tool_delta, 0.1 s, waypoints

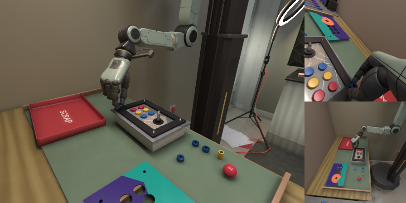R -117 271 581, 0 100 0, -40 0 -92, 6, tips 19 39 149, 21 74 151, 8 54 76, -14 51 68. Base. Camera 1166, 1 41 91, 100 -3 0

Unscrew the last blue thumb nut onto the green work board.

R501500500500500456494t502513496i502487496m500500501r500500500 B500500500
